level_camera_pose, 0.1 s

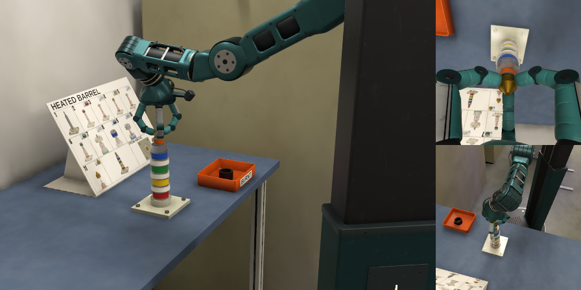R -156 445 1395, 0 100 0, -76 0 -65, 21, tips 0 -19 135, 16 9 135, -16 9 135. Base. Camera 652, 0 32 95, 100 0 0
R461611599500600500424500435021t500500500i500500500m500500500 B500500500

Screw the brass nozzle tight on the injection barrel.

R461611599500600500424500435006t500504497i495496497m505497497
